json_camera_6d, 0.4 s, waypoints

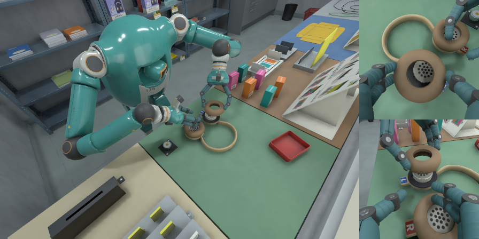R 62 -17 693, 77 2 64, 52 57 -63, 39, tips 0 -29 145, 12 28 147, -12 27 146. L 156 -63 714, -5 97 22, -97 -11 23, 77, tips 0 50 145, 12 -43 147, -12 -45 146. Base. Camera 578, -10 -67 -74
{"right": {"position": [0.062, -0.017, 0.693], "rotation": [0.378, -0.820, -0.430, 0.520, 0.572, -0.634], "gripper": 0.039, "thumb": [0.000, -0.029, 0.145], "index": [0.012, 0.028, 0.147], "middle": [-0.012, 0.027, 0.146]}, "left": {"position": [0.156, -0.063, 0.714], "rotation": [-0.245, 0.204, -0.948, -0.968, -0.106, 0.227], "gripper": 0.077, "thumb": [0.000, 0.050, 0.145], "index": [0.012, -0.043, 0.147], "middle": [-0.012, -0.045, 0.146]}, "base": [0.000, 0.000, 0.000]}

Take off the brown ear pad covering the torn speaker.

{"right": {"position": [0.064, -0.004, 0.707], "rotation": [0.420, -0.796, -0.435, 0.526, 0.604, -0.599], "gripper": 0.046, "thumb": [0.000, -0.029, 0.145], "index": [0.012, 0.028, 0.147], "middle": [-0.012, 0.040, 0.150]}, "left": {"position": [0.207, -0.084, 0.736], "rotation": [-0.012, 0.216, -0.976, -0.994, 0.101, 0.035], "gripper": 0.061, "thumb": [0.000, 0.027, 0.143], "index": [0.012, -0.025, 0.145], "middle": [-0.012, -0.026, 0.144]}, "base": [0.000, 0.000, 0.000]}
